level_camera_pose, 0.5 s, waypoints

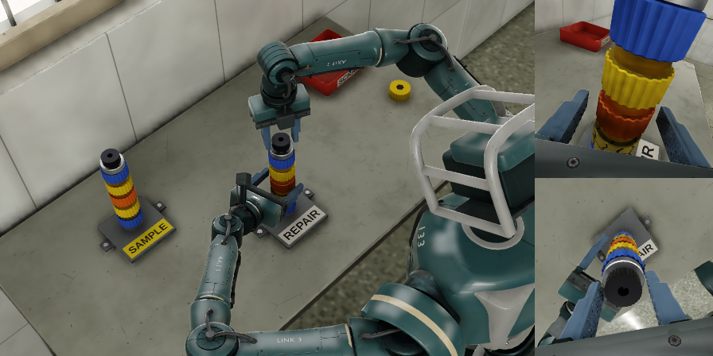R -21 1116 974, 0 100 0, 95 0 31, 48. L -24 1251 970, 52 26 81, 84 -1 -54, 76. Base. Camera 1375, -3 79 62, 100 4 0
R495779493500600500595500531048 L494813492552526581584499446076 B500500500

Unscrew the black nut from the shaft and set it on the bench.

R495779493500600500570500429048 L495813495552526581584499446033
